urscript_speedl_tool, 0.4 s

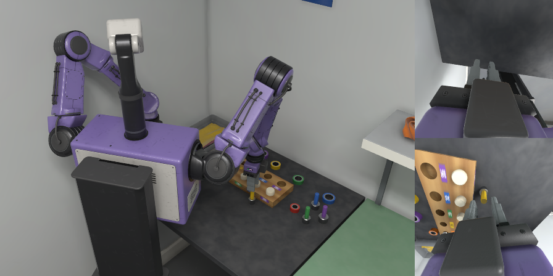R 152 1065 1221, 0 100 0, -41 0 -91, 34. L -226 991 1350, 0 100 0, 71 0 -70, 20. Base. Camera 1159, -1 57 82, 100 2 0

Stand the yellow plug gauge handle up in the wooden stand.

speedl(in_tool([0.002, 0.000, -0.001, 0.00, 0.00, 0.00]), a=5) # right
rq_move(162) # right
speedl(in_tool([0.000, 0.000, 0.000, 0.00, 0.00, 0.00]), a=5) # left
rq_move(200) # left
set_base([0.000, 0.000, 0.000])
